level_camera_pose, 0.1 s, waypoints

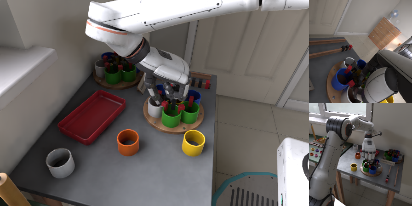R 57 432 498, 7 100 2, 97 -7 23, 8, tips 21 45 176, 22 87 178, 9 62 105, -14 57 93, -30 56 84. Base. Camera 493, 3 67 74, 100 -5 0
R514608375507600502597493523008t500500500i500500500m500500500r500500500l500500500 B500500500

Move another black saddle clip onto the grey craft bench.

R514608375507600502597493524005t500503500i500497500m500500501r500500501
